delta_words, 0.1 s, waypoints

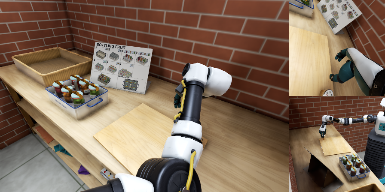R 178 390 473, 0 100 0, -27 0 96, 56, tips 15 11 125, 23 82 126, 6 82 126, -10 40 66, -22 39 59. Base. Camera 525, 2 56 83, 100 -4 0

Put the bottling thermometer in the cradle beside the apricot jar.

R right 24 down 1 near 25 ccw 4 close 1t500500500i500500500m500500500r500501499l500500500 B500500500
